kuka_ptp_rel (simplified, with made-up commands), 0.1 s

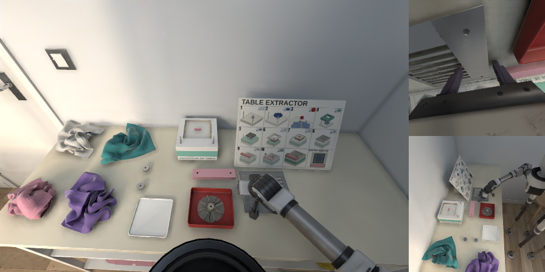R joints 102 76 -113 133 -135 59 40, 619 -161 16, 50 1 -87, -3 100 0, 69. Torso joints 667. Base. Head 2 46. Camera 251 3 680, 70 3 -72, 4 -100 0

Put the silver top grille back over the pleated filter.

GRIP(47.0)
